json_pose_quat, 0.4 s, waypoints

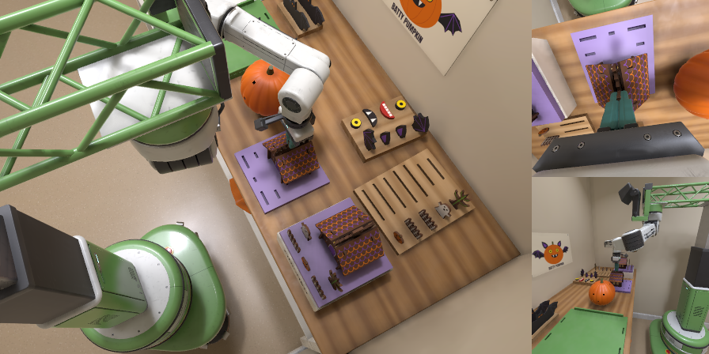R 595 56 162, 0 0 -100, -1 100 0, 5. Base. Camera 331 -334 1076, 16 33 -93, 90 -43 0
{"arm": {"position": [0.595, 0.056, 0.162], "rotation": [0.000, 0.006, -1.000, 0.000], "gripper": 0.005}, "base": [0.000, 0.000, 0.000]}

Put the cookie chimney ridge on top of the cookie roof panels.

{"arm": {"rotation": [0.000, 0.006, -1.000, -0.001], "gripper": 0.015}}
